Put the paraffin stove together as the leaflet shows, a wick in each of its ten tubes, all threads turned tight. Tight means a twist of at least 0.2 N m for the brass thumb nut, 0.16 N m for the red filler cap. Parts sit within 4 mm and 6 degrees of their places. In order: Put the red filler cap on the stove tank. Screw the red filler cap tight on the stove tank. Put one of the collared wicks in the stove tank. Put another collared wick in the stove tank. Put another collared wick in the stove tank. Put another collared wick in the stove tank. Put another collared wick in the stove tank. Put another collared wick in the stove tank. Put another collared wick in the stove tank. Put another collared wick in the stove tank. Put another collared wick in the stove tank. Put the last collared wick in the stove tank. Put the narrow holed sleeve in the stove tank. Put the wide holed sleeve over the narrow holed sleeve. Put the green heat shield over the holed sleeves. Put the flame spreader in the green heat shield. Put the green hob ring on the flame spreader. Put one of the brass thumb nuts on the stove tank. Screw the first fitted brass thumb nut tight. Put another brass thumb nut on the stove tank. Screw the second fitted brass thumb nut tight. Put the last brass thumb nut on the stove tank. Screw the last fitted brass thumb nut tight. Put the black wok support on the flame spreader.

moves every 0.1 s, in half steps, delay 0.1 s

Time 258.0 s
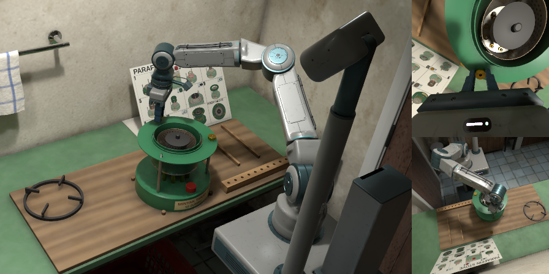C536 R492758627500600500477500403023e578688612

R500500500500556500500e497490492
R500500500500594500500
R500500500500614500500
R500500500500616500500
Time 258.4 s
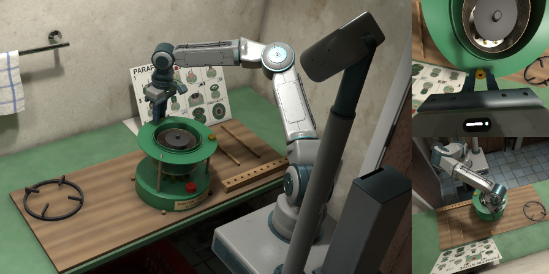C536 R492758626500600499436499423023e578685610

R500500500500616500500e489474479
R502500502500616498500
R502500502500616498500
R502500502500616500500
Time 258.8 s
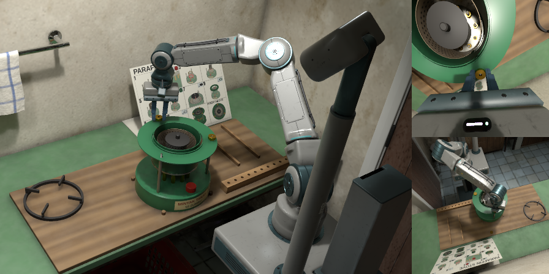C536 R492758626500600499400500496024e575679605

R502500502500616500500
R504500501500616498500
R504500501500616498500e484480474
R504500501500618498500
